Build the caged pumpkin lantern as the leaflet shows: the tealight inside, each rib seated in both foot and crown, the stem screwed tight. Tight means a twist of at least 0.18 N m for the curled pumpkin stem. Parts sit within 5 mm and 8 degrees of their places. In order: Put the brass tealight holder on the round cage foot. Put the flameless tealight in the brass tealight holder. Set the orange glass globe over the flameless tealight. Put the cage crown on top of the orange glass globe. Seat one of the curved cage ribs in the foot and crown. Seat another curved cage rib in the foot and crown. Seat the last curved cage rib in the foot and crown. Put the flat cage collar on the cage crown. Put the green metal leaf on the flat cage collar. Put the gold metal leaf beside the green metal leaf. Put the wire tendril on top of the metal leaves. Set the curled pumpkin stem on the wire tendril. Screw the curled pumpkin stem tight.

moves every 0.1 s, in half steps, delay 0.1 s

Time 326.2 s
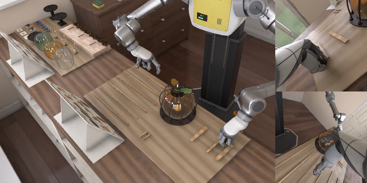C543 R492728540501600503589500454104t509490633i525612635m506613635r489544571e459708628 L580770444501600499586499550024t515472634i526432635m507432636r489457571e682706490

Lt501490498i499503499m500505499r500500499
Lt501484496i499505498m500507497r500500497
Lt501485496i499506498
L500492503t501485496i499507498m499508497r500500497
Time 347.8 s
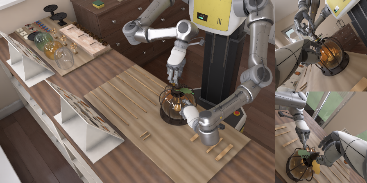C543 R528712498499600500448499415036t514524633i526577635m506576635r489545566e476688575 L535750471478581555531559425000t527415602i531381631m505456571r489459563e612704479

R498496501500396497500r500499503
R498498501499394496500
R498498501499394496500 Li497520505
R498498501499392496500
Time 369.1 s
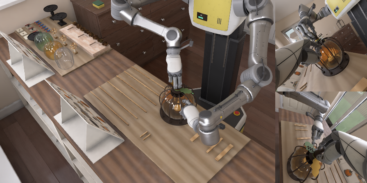C543 R528723499501600500483500402017t516533634i526567635m506566635r489547560e464658584 L536750471478581555531559425000t527415602i531382631m505456571r489459563e612704479

R500500500500544503500t502532487
R499498498500518503500t502532487 Li500513504
Rt502531488
R499498498500502500500t502532488
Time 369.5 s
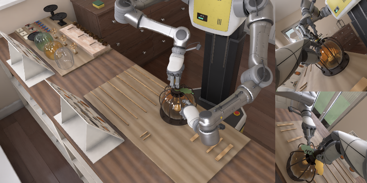C543 R528722499500600500457500410017t516533634i526567635m506566635r489547560e469659577 L536750471478581555531559425000t527415602i531382631m505456571r489459563e612704479

Rt502532488
Rt502532487
Rt502531488m500488494
Rt501515496i499493498m500494498
Rt500499500i500501500m499500500
R500500500498502501500m500501500
R500500500498504501500i500501500 Li499513504
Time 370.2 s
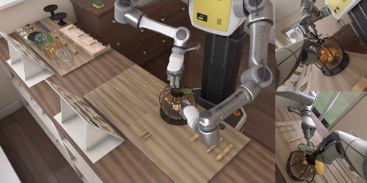C543 R528722499500600500456500410019t515531634i526567635m506565635r489547560e469659577 L535750471478581555531559425000t527415602i531382631m505456571r489459563e612704479

R500498500500506500500t500501500i500501500m500502500
R500496500t500500499i500502500m500502500
R500480503t500497499i500505500m500506500r500499501
R500456503500498500500t499494499i500508500m500509500r500498505e500466503
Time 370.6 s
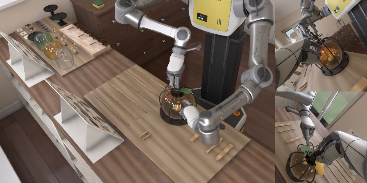C543 R528722498500600500453500411023t515529635i526569635m506567635r489547560e469659576 L536750471478581555531559425000t527415602i531381631m505456570r489459563e612704479

R500444503500482500500t499495500m501508500
R500448503500460500500r500499506
R500466503500434500500r500499506
R497484503500410500500t500501500r500499505e466488552 Li499514504
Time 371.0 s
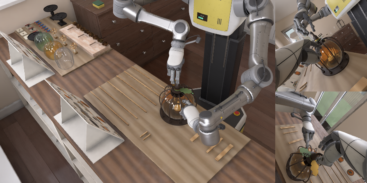C543 R528712498499600500467500406036t514524634i526576635m507576635r489545565e467652580 L536750471478581555531559425000t527415602i531381631m505456571r489459563e612704479

R497496503500402497500r500499504e472484547
R500500503500404497500e484466534 Li499514503
R498500501500408497500
R499496498500414497500
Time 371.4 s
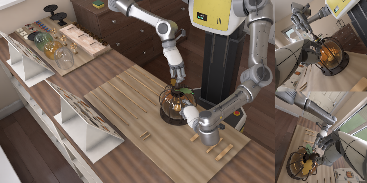C543 R528711499499600501535501406036t514525634i526577635m507576635r489544571e462647589 L535750471478581555531559425000t527415602i531381631m505456570r489459563e612704479

R499496498499418498500e507522481
R501498502499412498500e508574467
R503500503500400497500 Li499513504
R503500503503394497500
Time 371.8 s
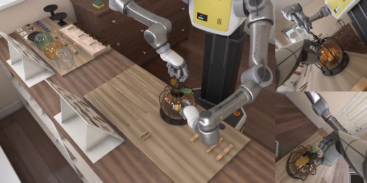C543 R527710498498600499585501447036t514525634i526577635m507576635r489544571e463650586 L536750471478581555531559425000t527415602i531381630m505456570r489459563e612704479

R505498503504394499500 Li498514505
R505498503503392500500 Li498515505
R504500505503392500500e587500411
R501500504503394500500
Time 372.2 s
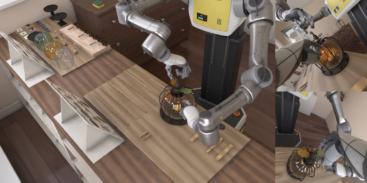C543 R528710498500600499597500523036t514525634i526577635m507577635r489544571e474660571 L536750470478581555531559425000t527415602i531381631m505456570r489459563e613704479

R501500504501394502500e593478424
R501504504503400503500e590456439
R501510504501410504500e584440450
R501526504500436503500e564456464
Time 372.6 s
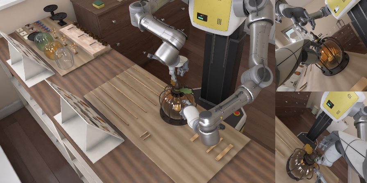C543 R528711498501600499553500585036t514525634i526577635m507577635r489544571e492654557 L536750471478581555531559425000t527415602i531381631m505456571r489459563e612704479

R498544504501466502500e543488477
R497550503501488502500e524518485
R497542503e512526490
R498524504
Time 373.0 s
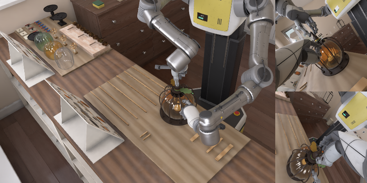C543 R528719499501600500524499597036t514525634i526577635m507577635r489544571e500650552 L536750471478581555531559425000t527415602i531381631m505456570r489459563e612704479

R501508504
hold
R500498503
Li499515504
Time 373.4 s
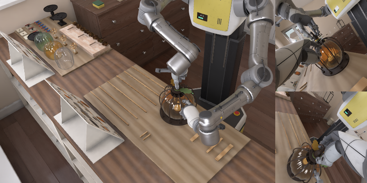C543 R528722499500600500524500597036t514525634i526577635m507577635r489544571e500651552 L536750471478581555531559425000t527415602i531381631m505456570r489459563e612704479

Re500520497
Re493540501
Re491550502
Rt500499500e494552502
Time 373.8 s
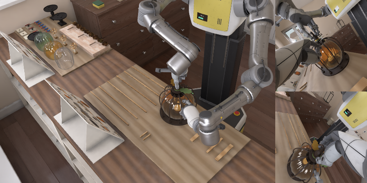C543 R528722499500600500524500597036t514525634i526577635m507577635r489544571e499655553 L536750471478581555531559425000t527415602i531381631m505456570r489459563e612704479

Rt500503500i500497500m500497500
R500500503500502500500t501504500i500496500m500496500
R500500503500504500500i500496500m500496500
R501500504500506500500t500503500i500496500m500496500
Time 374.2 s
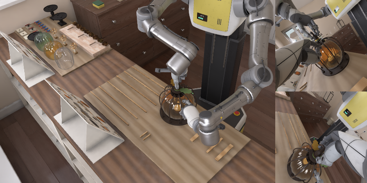C543 R528722499500600500525500597031t515527634i526574635m507574635r489544571e498661553 L536750471478581555531559425000t527415602i531381631m505456570r489459563e612704479

R501500504500508500500t500503500i500496500m500496500
R501498502500508500500i500496500m500496500
R501500502500510500500t500500501i500496500m500496500
R500500503500512500500t500498500i500495500m500496500
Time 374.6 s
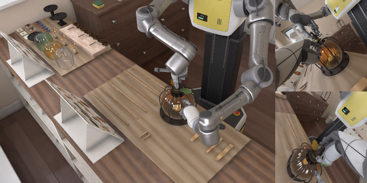C543 R528722499500600500530499595023t515530634i526570635m507569635r489544571e497661553 L536750471478581555531559425000t527415602i531381631m505456570r489459563e612704479

R500502503500524500500i500501500m500495500
R500504503500544500500t501507498i499497499m500498499 Li499515505
R498504501497568500500t502520495i498491497m499493497r500500498e455502527
R497502503497590500500t503531490i498485495m499488494r500500497
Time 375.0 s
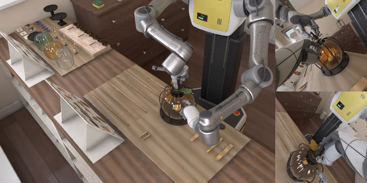C543 R529723499500600501548500588023t515529634i526569635m507566635r489544571e494662555 L536750471478581555531559425000t527415602i531381631m505456571r489459563e612704479

R497500503499602498500t503532488i498483494m499487493r500500497e421498559
R495500504500606497500t503531488i497483494r500500497 Li499515504
R497500505500608497500t503531488i497482494m500488494r500500497e423484573
R498500504499608498500t503530489m500488495r500500497
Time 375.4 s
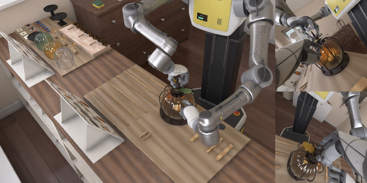C543 R528723498499600500594501534018t516532634i527568635m506564634r489544568e478661567 L535750471478581555531559425000t527415602i531381631m505456570r489459563e612704479

R498500504499604498500t503530488r500501497 Li499515504
R498502504496598498500t503531488r500501497e463440555 Li499516504
R500502503496590498500t503531488r500501497
R500502503499576498500t503531488m499489495r500501497
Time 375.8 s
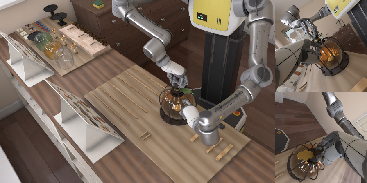C543 R528723498499600500591501458017t516532634i528568635m507564634r489545564e466650581 L535750471478581555531559425000t527415602i531381631m505456570r489459563e612704479

R501502504499566498500t503531488m499490495e496468517
R504502505499566498500t503531488r500501498e475544523
R504504505499578498500t503531488i495482493r500501499e468594521
R500502503497594500500t503531488m500491496
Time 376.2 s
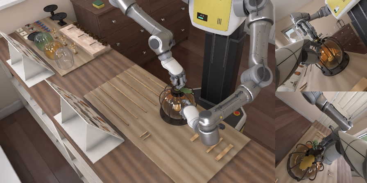C543 R528723499499600501556501417017t516532634i528568636m506563634r489546561e464644586 L535750471478581555531559425000t527415602i532381631m505456570r489459563e612704479

R500502500497604500500t503531488 Li498515504
R502502499497606500500t502530488
R502500499498600501500t502531488e542526441
R500500497500592503500t502531488m500492496
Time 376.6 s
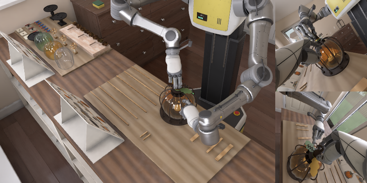C543 R527723499501600500485500401017t516532634i526568635m506562634r489546560e464659583 L535750471478581555531559425000t527415602i531382631m505456570r489459563e612704479

R502498499500566503500t502531488
R502494499500534503500t502531487 L501510504
R502494499498514501500t502531488 Li499513504
Rt502531488e502494493
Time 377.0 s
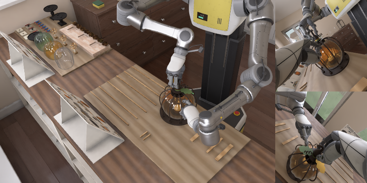C543 R528723499500600500440500420017t516532634i526568635m506563634r489546560e472661574 L536750471478581555531559426000t527415602i531382631m505456570r489459563e612703479

Rt502531488
Rt502531488
Rt502531488 Li498513504
Rt502531488m500492497
Rt501525491i497485494m500494497 Li499512504
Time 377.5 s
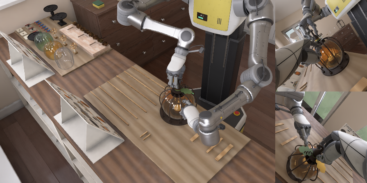C543 R528723499500600500439500421017t516532634i526568635m506563634r489546560e472660573 L536750470478581555531559426000t527415602i531382631m505456570r489459563e612704479

Rt500510497i499494498m500498499 Li499512504
R499496498500502500500t500499500i500501500m500501500
R499496498500504500500
R502496499498506501500i500501500m500501500
R500496500t500502499i500502500m500501500
R500492500500504500500t500500499i500503500m500503500
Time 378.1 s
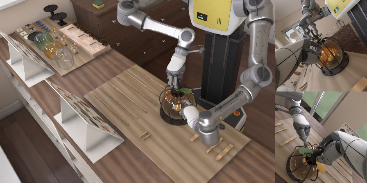C543 R528723499500600500437500422022t515528634i526569635m506564634r489546560e473660572 L536750471478581555531559425000t527415602i531381631m505456570r489459563e612704479

R500472500500500500500t500497499i500506500m500509500r500499503
R501450502500494500500t499495500i500507500m500511501r500498506
R501446502500476500500t499496501i499505500r500497507 Li499513504
R501452502500454500500t500499501m501505501r500498507
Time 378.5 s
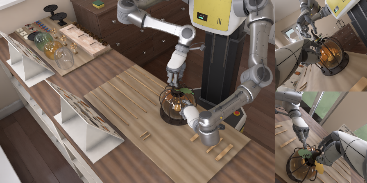C543 R528717498500600500437500422031t515526633i526575635m506572634r489545563e473657573 L536750471478581555531559425000t527415602i531381631m505456570r489459563e612704479

R500470503500426500500r500499505e457482555
R498488501499406498500e453488566
R498498504500396497500r500500502
R498500504500394497500
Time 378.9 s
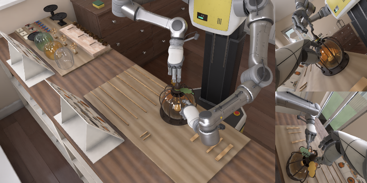C543 R528710498499600500484500401036t514525634i525577635m507576635r489543570e465652583 L536750471478581555531559425000t527415602i531381631m505456570r489459563e612704479

R498498501497402497500
R498498501497410497500
R500498500500416497500
R502498499502416499500e509532477 Li499514503
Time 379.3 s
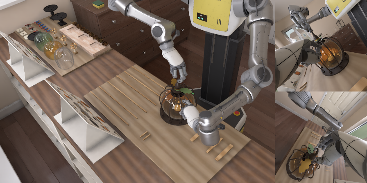C543 R528711498499600500555501416036t514525634i525577635m507576635r489543571e462647589 L536750471478581555531559425000t527415602i531381631m505456570r489459563e612704479

R503498500502414499500e516566460
R501500504502406499500
R503500503502398499500 Li499514504
R504498502502394499500 Li498515504
